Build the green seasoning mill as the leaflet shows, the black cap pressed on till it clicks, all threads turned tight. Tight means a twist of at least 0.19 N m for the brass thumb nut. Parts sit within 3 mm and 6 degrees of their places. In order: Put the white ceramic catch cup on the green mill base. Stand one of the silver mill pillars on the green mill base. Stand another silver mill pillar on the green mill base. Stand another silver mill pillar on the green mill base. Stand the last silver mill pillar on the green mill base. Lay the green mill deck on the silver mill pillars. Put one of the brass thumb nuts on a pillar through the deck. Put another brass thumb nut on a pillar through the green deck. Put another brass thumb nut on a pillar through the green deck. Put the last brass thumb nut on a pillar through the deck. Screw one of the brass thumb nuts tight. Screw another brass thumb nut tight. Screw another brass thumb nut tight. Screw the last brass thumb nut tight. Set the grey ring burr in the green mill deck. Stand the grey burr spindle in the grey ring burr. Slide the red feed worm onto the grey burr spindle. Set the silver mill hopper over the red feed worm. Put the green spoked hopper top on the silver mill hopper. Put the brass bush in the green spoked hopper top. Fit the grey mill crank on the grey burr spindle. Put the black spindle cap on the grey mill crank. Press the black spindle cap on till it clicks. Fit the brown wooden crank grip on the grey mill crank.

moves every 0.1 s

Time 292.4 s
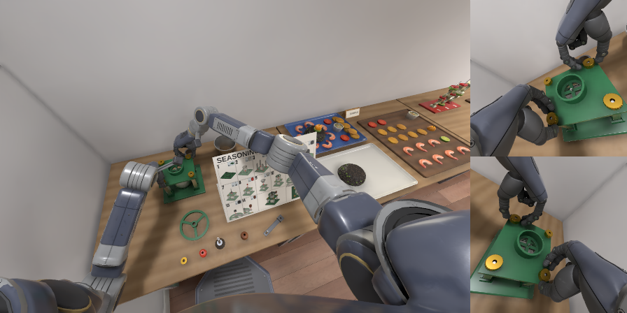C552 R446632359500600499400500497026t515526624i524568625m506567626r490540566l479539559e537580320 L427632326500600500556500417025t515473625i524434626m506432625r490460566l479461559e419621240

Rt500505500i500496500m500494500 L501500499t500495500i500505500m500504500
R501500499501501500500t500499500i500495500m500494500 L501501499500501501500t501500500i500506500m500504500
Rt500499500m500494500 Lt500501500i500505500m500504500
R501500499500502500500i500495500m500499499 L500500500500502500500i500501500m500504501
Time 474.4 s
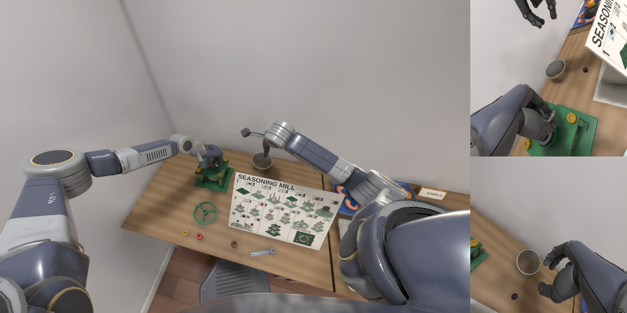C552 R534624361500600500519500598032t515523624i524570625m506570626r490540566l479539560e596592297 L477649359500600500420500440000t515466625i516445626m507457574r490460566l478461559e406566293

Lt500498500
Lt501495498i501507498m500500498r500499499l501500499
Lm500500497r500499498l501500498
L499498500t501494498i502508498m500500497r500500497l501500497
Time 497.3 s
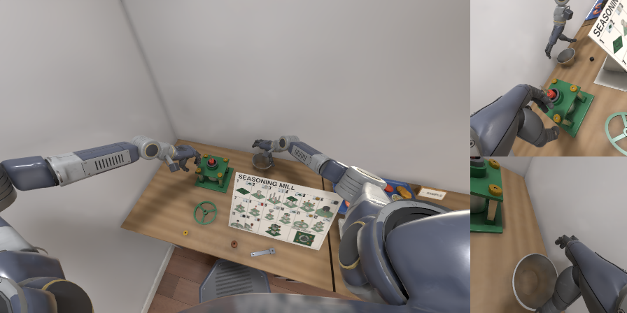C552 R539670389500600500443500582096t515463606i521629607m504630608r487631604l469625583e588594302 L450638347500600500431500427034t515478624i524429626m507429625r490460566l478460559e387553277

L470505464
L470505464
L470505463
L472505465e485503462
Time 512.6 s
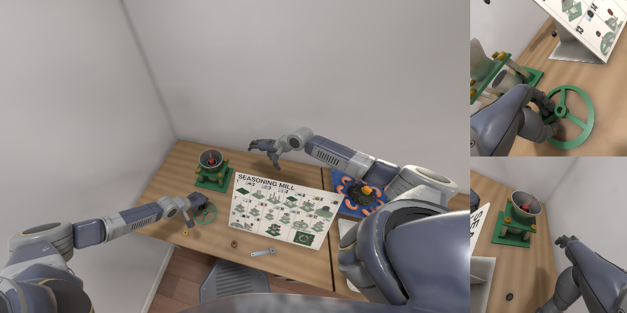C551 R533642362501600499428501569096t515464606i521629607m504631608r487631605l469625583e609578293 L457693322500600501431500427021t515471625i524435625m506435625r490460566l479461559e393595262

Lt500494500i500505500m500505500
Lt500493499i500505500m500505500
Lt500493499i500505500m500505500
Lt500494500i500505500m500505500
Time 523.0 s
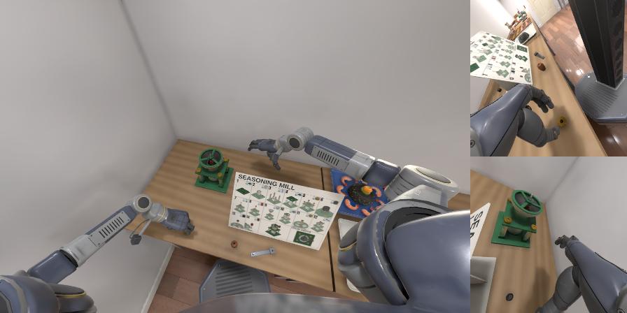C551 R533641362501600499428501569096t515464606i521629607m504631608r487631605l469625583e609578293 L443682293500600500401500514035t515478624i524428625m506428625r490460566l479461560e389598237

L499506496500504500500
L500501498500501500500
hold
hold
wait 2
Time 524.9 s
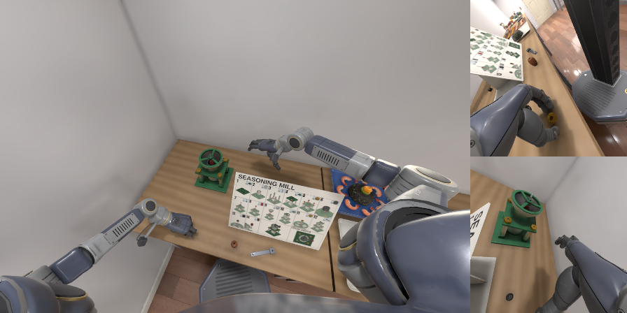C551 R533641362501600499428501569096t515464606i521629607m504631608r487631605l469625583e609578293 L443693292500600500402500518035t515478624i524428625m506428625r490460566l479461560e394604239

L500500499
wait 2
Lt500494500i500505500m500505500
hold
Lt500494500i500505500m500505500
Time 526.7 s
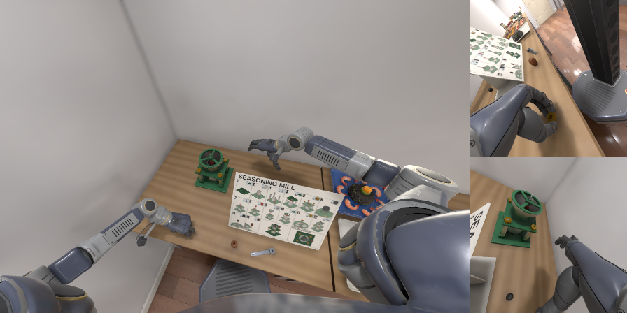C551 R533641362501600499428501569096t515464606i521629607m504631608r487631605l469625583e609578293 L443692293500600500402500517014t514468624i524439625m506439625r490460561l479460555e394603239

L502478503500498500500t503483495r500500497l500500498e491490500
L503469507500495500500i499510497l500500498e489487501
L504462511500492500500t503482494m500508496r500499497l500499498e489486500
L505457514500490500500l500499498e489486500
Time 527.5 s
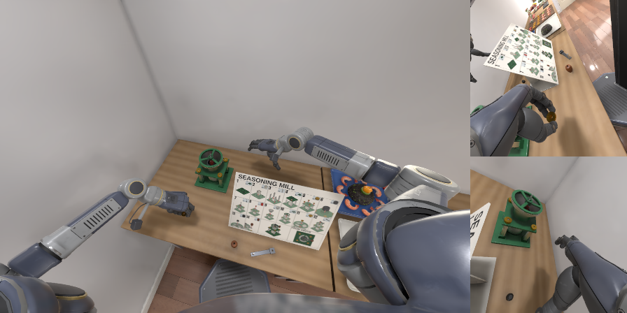C551 R533641362501600499428501569096t515464606i521629607m504631608r487631605l469625583e609578293 L447660304500600500400500493013t515468624i524439625m506440624r490459557l478459552e385592240

L507454517500488500500r500499499l500499499e493486509
L508456518500488499500i498513496r500498499e494485512
L508458519500488499500
L509464523500489500500
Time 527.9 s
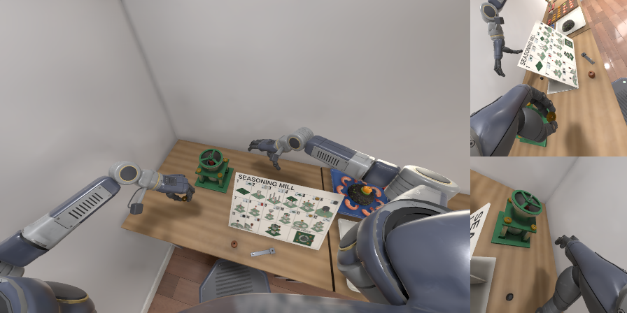C551 R533642362501600499428501569096t515464606i521629607m504631608r487631605l469625583e609578293 L450641312500600500403500475013t515467624i524438626m505440624r490457556l478458551e382585245

L510472528501489500500
L513482534501488500500
L515491540500488500500e509493537
L516497543500488500500e513494539
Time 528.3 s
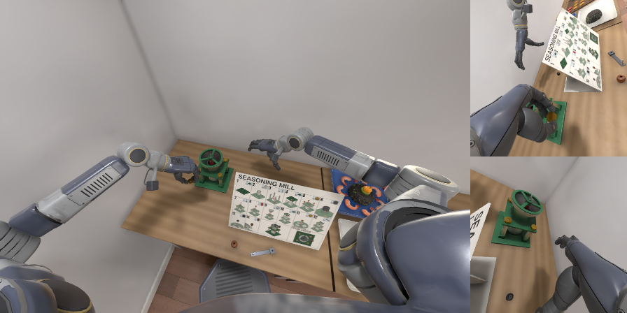C551 R533642362501600499428501569096t515464606i521629607m504631608r487631605l469625583e609578293 L456632330500600500410500457013t515467624i524438626m505440624r490457556l478458551e384581258

L517499544501488500500e516496537
L517499544501488500500e519496536
L516499544501488500500e521495535
L516500544501488500500e523494534
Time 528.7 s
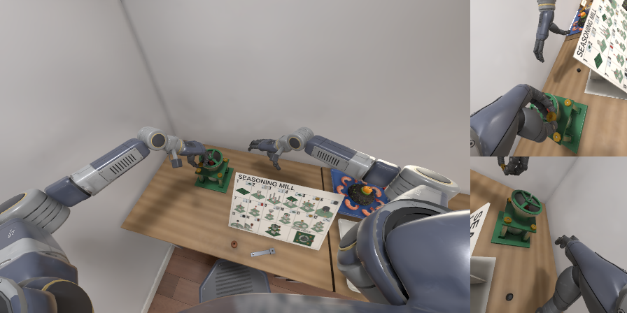C552 R533642362501600499428501569096t515464606i521629607m504631608r487631605l469625583e609578292 L463632350500600500419500441013t515467624i524438626m505440624r490457556l478458551e391579274

L516500543501488500500e526495533
L514501539501490500500t502479492e526495529
L512502533501491500500
L508503524501493500500
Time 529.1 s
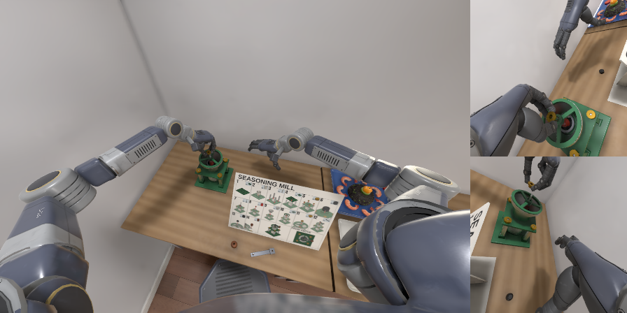C552 R533642362501600499428501569096t515464606i521629607m504631608r487631605l469625583e609578292 L469632367500600500429500430013t515467624i524438626m505440625r490457556l478458551e402577286

L504503513501496500500
L501502505501498500500
hold
L499500499
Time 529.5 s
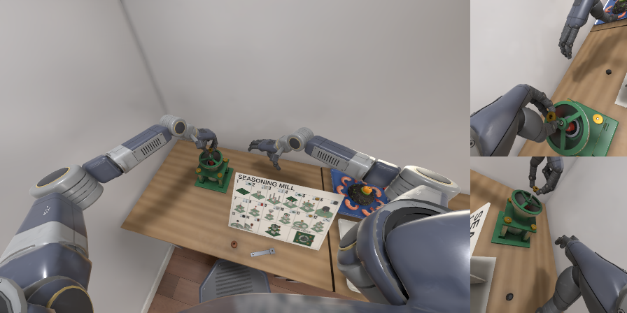C552 R533642362501600499428501569096t515464606i521629607m504631608r487631605l469625583e609578292 L470633370500600500431500428013t515467624i524438626m505440625r490457556l478458551e405577289

hold
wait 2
L499499498
hold
L499499497i497514495m501508497
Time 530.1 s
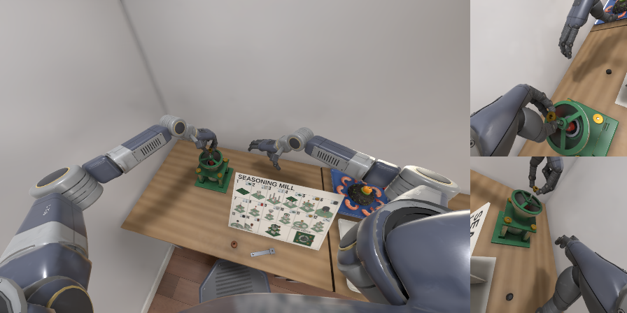C552 R533642362501600499428501569096t515464606i521629607m504631608r487631605l469625583e609578292 L470633370500600501431500428013t515467624i524438626m505440625r490457556l478458551e405577289

hold
hold
hold
L498499499499500499500
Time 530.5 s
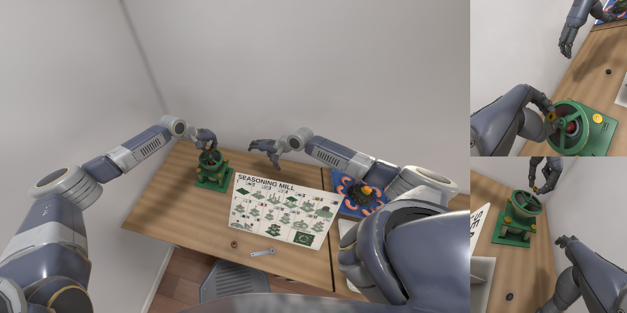C552 R533642362501600499428501569096t515464606i521629607m504631608r487631605l469625583e609578292 L470633369500600500431500428013t515467624i523438626m507440625r490457556l478458551e404577289

L497500499
L498502499
L499505498
L499509498
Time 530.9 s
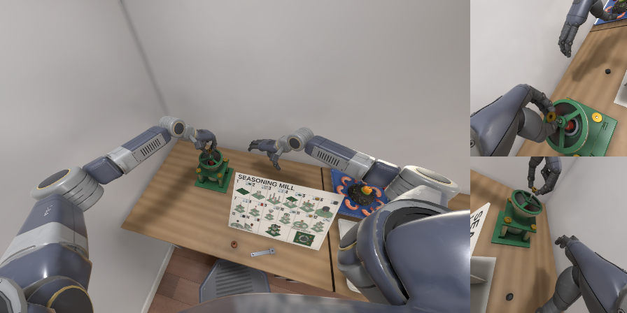C552 R533642362501600499428501569096t515464606i521629607m504631608r487631605l469625583e609578292 L469635369501600500431500428013t515467624i523438626m507440625r490457556l478458551e405578288

L499511499500498500500
L500509499500492500500
L500506498500484500500e498497500
L500504498500477500500
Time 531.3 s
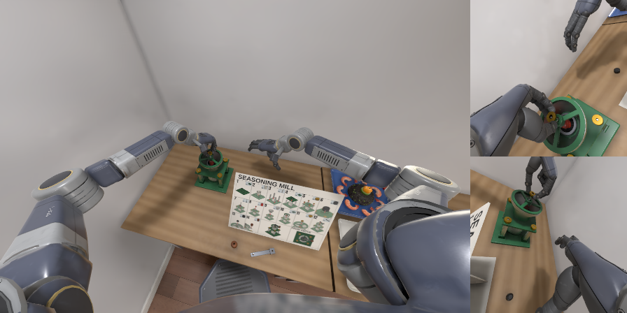C552 R533642362501600499428501569096t515464606i521629607m504631608r487631605l469625583e609578292 L469639369501600499444500417013t515467624i523438626m507440625r490457556l478458551e405579288

L500502498500473500500
L500501498500475500500
L500501498500481500500
L500501499501490500500
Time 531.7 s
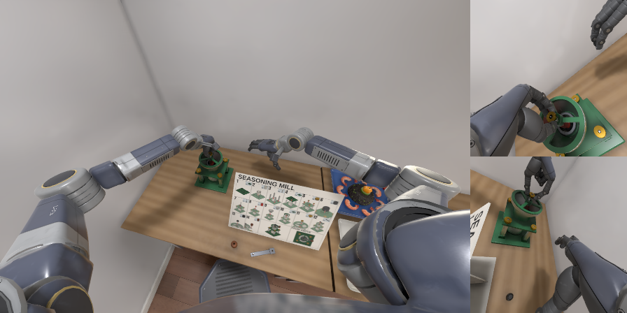C552 R533642362501600499428501569096t515464606i521629607m504631608r487631605l469625583e609578292 L469640369501600500471500404013t515467624i523438626m507440625r490457556l478458551e405579288

L500500499
hold
hold
Lt501484495i499511496m499507497
Lt500495499i500504499m500502499
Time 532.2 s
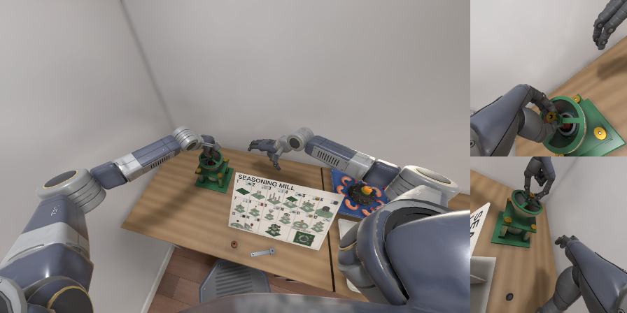C552 R533642362501600499428501569096t515464606i521629607m504631608r487631605l469625583e609578292 L469640369501600500474501403013t515467624i523438626m507440625r490457556l478458551e406580288

Lt500501500i500499500m500499500
Lt501502500i499497500m501498500
Lt501503500i499496500m500497500
Lt500503500i499496500m500496500
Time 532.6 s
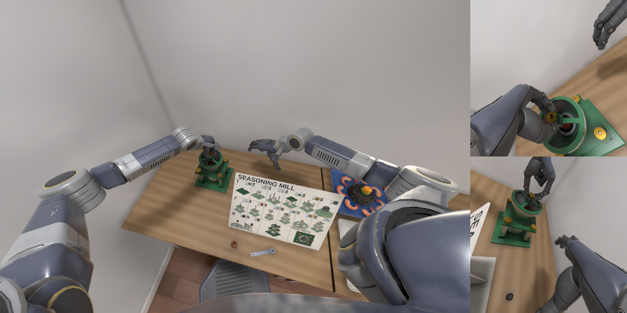C552 R533642362501600499428501569096t515464606i521629607m504631608r487631605l469625583e609578292 L469640369501600500474501404018t515470624i523436626m507438625r490457556l478458551e406580288

Lt500506500i500494500m500493500r500502504l500502504
Li500496500r500501503l500501503
Lt500503500i501498500r500502507l501502506
Lm499499500r500500504
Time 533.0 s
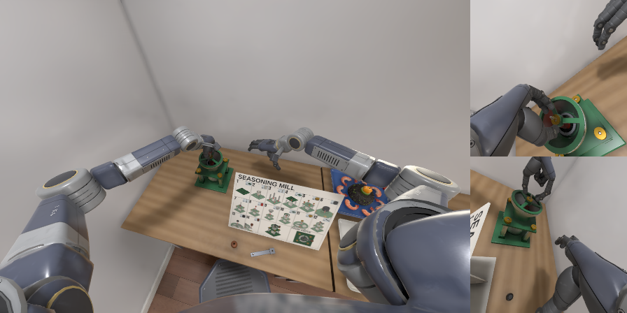C552 R533642362501600499428501569096t515464606i521629607m504631608r487631605l469625583e609578292 L469640369501600500474501404030t515476624i523431626m507431625r490459560l478460554e406580288

Lr500500504l500500503
Lr500500502l500500502
Lr500500502l500500502
Ll501501502
Lr500500502
Lr500501501
Rt500502502i500497503m500498502r500498501 Lr500501501
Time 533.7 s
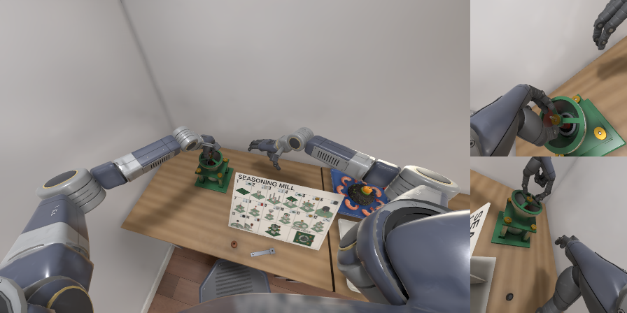C552 R533642362501600499428501569096t515464606i521629607m504631608r487631605l469625583e609578292 L469640369501600500474501404030t515476624i524431626m506430625r490459566l479461559e406580288

Rt502508508i501490509m501493506r500475509l500493508
Rt502515513i502486513m502485513r500433502l504458523
Rt499520513i502481513m502485512r502419476l508424507
Rt501517509i502487508m502483511r503437453l509424472
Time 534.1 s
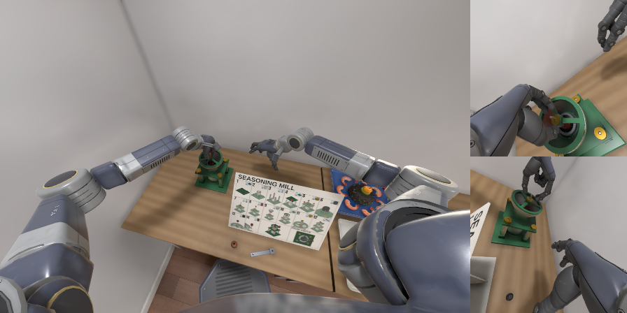C552 R533642362501600499428501569096t516477618i523617619m505618619r487568608l473584605e609578292 L469640369501600500474501404030t515476624i524431626m506430625r490460566l479461559e406580288

Rt500511505i500489505m501488506l505455457
Ri500497501l503488468
Rr500499495l500499489
R499499498t499506501i500496501m500495500r500500498l501500496
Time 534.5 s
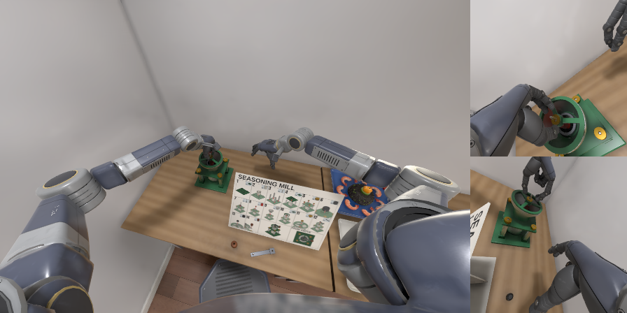C552 R533642362501600499428501569096t516488623i524606624m506607625r490540567l479539562e609578292 L469640369501600500474501404030t515476624i524431626m506430625r490460566l479461559e406580288

R500495494500497500500t499512501i500488501m500487500
R500490489500493500500t499512501i500485501m500487500
R501483481500488500500t500513500i500487500m500487500
R502475474500482500500t500512500i500489500m500487500
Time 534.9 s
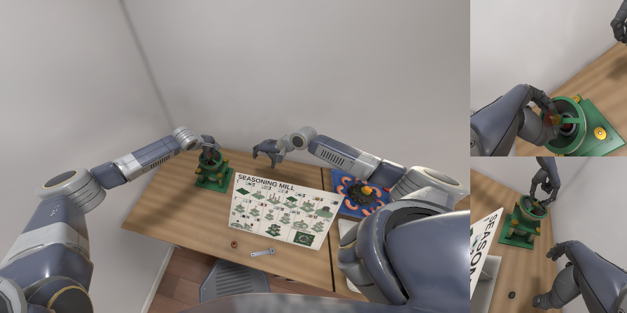C552 R533638357501600499421501561075t515501625i523591625m506593625r490540566l479539560e611576290 L469640369501600500474501404030t515476624i524431626m506430625r490460566l479461559e406580288

R503469467500478500500t500512500i500488500m500488500e512484490 L499497498
R503466463500475500500t500514500i500488500m500488500 L499494498
R502467461500474500500t500512500i500488500m500488500 L497491496e497493501
R502470460499474500500t500501500i500499500m500499500 L494489492
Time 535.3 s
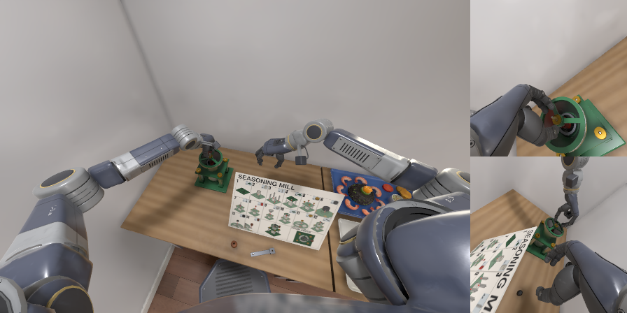C552 R535625345501600500406501534049t515515625i523578625m506580625r490540566l479539560e616570284 L469638369501600500474501404030t515476624i524431626m506430625r490460566l479461559e404578288

R503477457499474500500t500506499i500497500m500497500r500500498l500500498 L487491484
R503485455499474500500t500503500i500497500m500497500r500501500l500500499e506496489 L480494476
R503492452499475500500t500504500i500496500r500500501e506498487 L473499469
R504497449499475499500m500499500r500500501e505501486 L469503465
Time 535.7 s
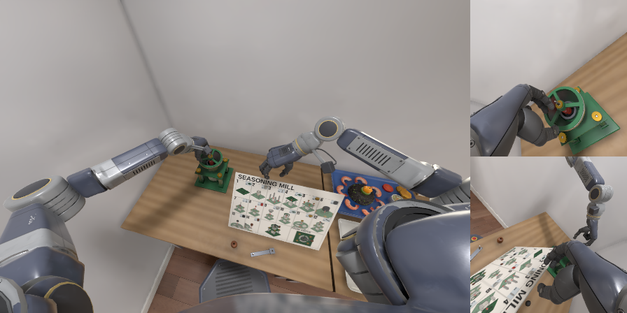C552 R537617324501600500400501491037t515521624i523573625m506573625r490540566l479539559e620568278 L461635360501600501474501403030t515476624i524431626m506430625r490460566l479461559e395578280

R504501449499474500500t500509498i500495499m500496499r500500498l500500499e504502487 L468506462
R504505452499474500500t499500500i501500500m500499500r500501500l500500501e502502491 L469506462
R503513459499475500500t500499500i500501500r500500501e500506495 L469506463
R503523466499475500500m500501501r500500501e498509500 L469506463
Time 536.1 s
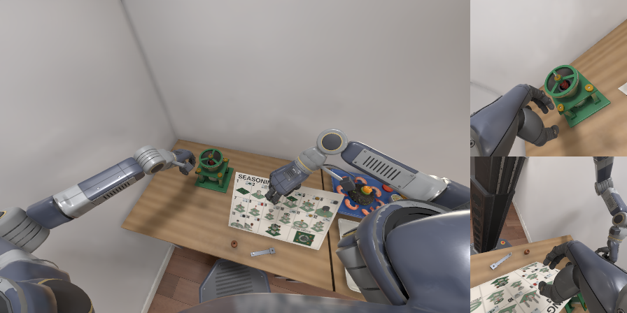C551 R539619304501600500411501454033t515523624i524571625m506572625r490541566l478539560e621570273 L448638344501600501474501403030t515476624i524431626m506430625r490460566l479461559e385580262

R503534473500475500500e494513506 L469507463
R502541477500475500500e492514511 L469506464
R502544480499475500500 L472505467
R502545481500475500500 L476504472e491489466
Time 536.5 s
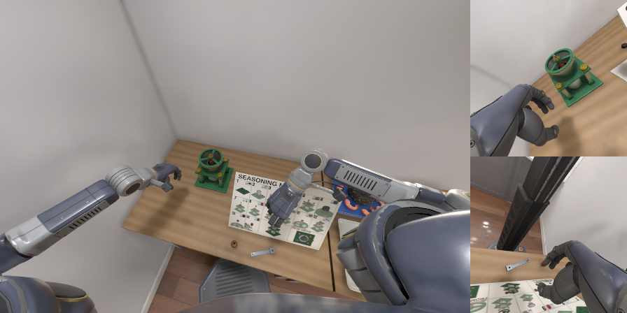C551 R540634294501600500432501427035t515522624i523572625m506572625r490540566l478539560e618576276 L436640330501600501474501403030t515476624i524431626m506430625r490460566l479461559e378579241

R502545481500475500500 L483503480e494490477
R502545482500475500500 L490502487e497493487
R502545482500476500500 L496501493
R502545482500476500500
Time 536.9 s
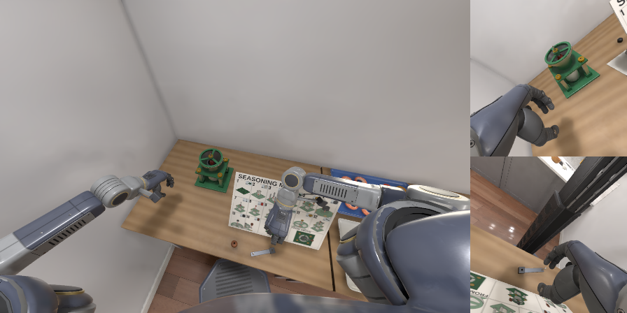C551 R541657286500600500468500405036t515522624i523572625m506572625r490540566l478539560e612583284 L429642322501600501474501404030t515476624i524431626m506430625r490460566l479461559e377576234

R502545482500476500500
R502544482500476500500
R502539483500478500500
R502533485500481500500
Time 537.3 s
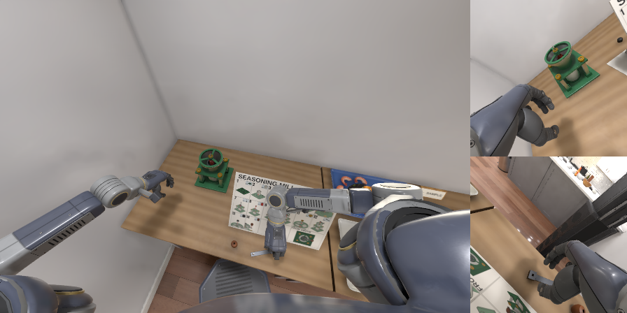C551 R542674279501600500500500400036t515522624i523572625m506572625r490540566l478539560e603591290 L429642322501600500474501404030t515476624i524431626m506430625r490460566l479461559e377576234

R502524489500487500500
R501514493500492500500
R501506496
hold
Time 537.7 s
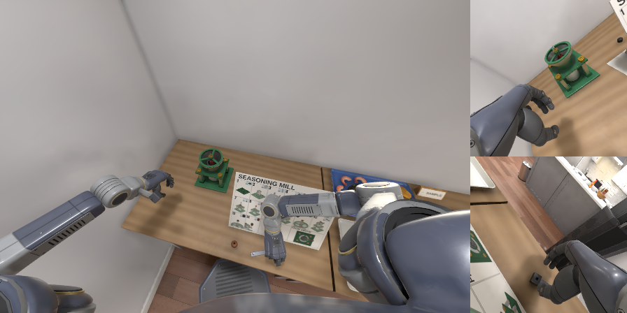C551 R543683275501600500518500402036t515522624i523572625m506572625r490540566l478539560e599594293 L430642322501600500474501404030t515476624i524431626m506430625r490460566l479461559e377576234

R500500500
hold
hold
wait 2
L501499500
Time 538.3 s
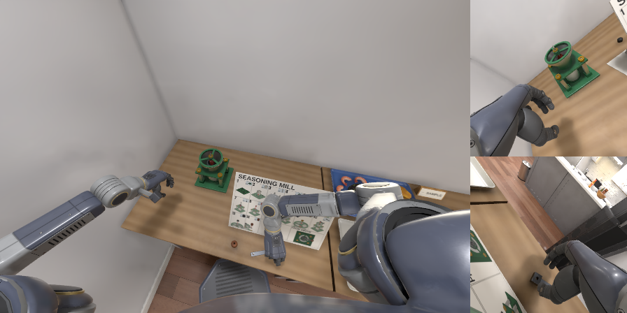C551 R543683275501600500517500402036t515522624i523572625m506572625r490540566l478539560e598594293 L430642322501600500474501404030t515476624i524431626m506430625r490460566l479461559e377576234

hold
hold
hold
R501503499
R501507499
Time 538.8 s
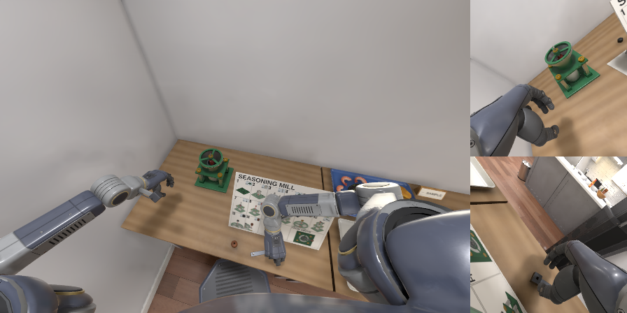C551 R543684275501600500517500402036t515522624i523572625m506572625r490540566l478539560e598595293 L430642322501600500474501404030t515476624i524431626m506430625r490460566l479461559e377576234

R500512499500499500500
R500516499
R501517500
R500515500501500501500
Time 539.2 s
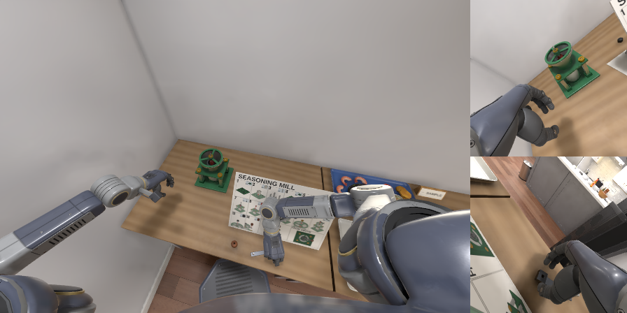C551 R543690275501600500518499402036t515522624i523572625m506572625r490540566l478539560e596598292 L430642322501600500474501404030t515476624i524431626m506430625r490460566l479461559e377576234

R500510499
R501505499
R501502499
hold
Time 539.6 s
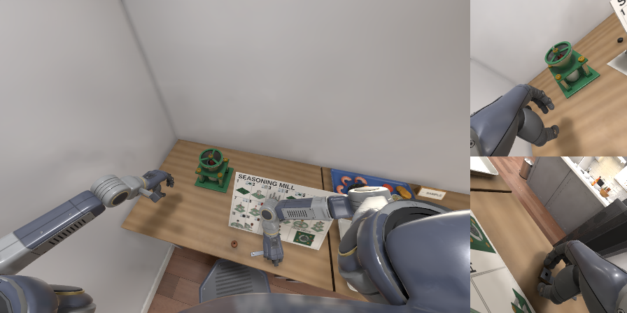C551 R543693276500600500518500402035t515522624i523572625m506572625r490540566l478539560e595599292 L430642322501600500474501404030t515476624i524431626m506430625r490460566l479461559e377576234

hold
Rt500504500i500496500m500496500
Rt500505500i500495500m500495500
Rm500495500
Rt500504500i500495500m500495500
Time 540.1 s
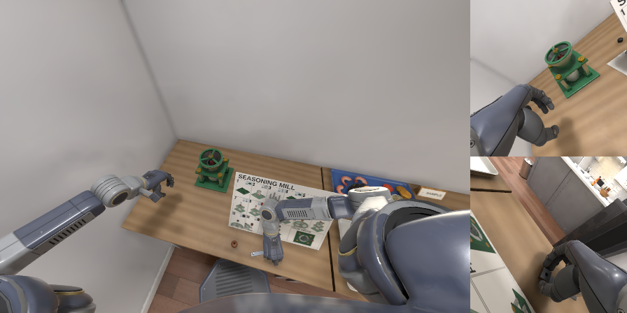C551 R543693275500600500518500402026t515526624i523568625m506567625r490540566l478539560e595599291 L430642322501600500474501404030t515476624i524431626m506430625r490460566l479461559e377576234

Rt500503500i500495500m500495500
Rt500503500i500495500m500495500
Rt500504500i500495500m500495500
Rt500499500i500495500m500499500
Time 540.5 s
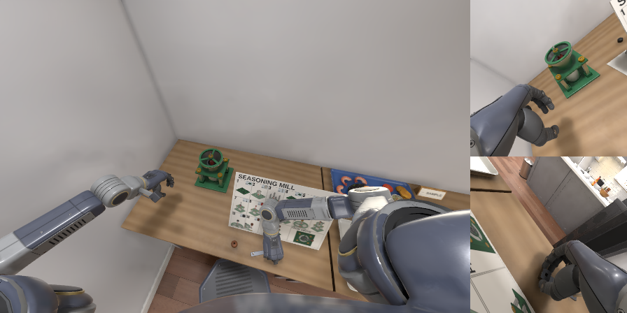C551 R543693275500600500518500402019t515528625i524563626m506562626r490540566l478539560e595599291 L430642322501600500474501404030t515476624i524431626m506430625r490460566l479461559e377576234

Rt500504499i500498499m500498499
Rt501513496i499496498m500495497r500500498l501500498
Rt502521493i499493497m499491496r500500497
R500500499t502522493i499491497m499490496l501500497
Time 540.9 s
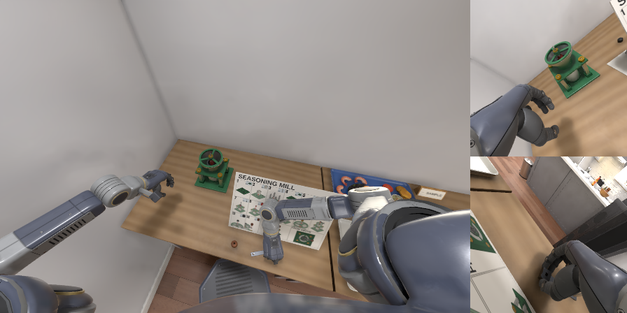C551 R543694276500600500518500402017t515530624i524562625m506562625r490540564l479539558e595599291 L430642322501600500474501404030t515476624i524431626m506430625r490460566l479461559e377576234

Rt502520494i499490497r500500497l501500497
R500496499i498490497r500500497
R500490500r500500497l501500498
R499481502500503500500r500500497l500500498
